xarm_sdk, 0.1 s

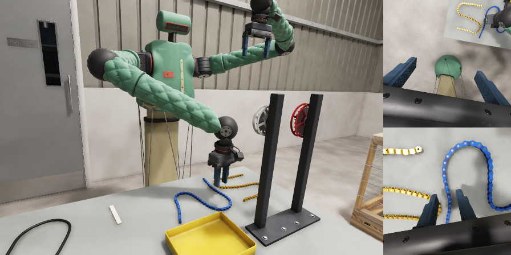R 853 -58 903, 0 0 -100, 28 -96 0, 34. L 695 182 1396, 0 0 -100, 0 -100 0, 110. Camera 1431 -464 1275, -88 42 -23, 42 91 4
right.set_servo_cartesian([853.2, -58.4, 903.5, -179.8, 0.2, 16.5])
right.set_gripper_position(260)
left.set_servo_cartesian([694.6, 182.3, 1396.4, -180.0, 0.1, 0.0])
left.set_gripper_position(850)

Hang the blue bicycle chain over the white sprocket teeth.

right.set_servo_cartesian([856.1, -55.2, 888.9, -179.9, -0.1, 16.4])
left.set_servo_cartesian([694.2, 182.0, 1396.8, -179.9, 0.0, 0.0])
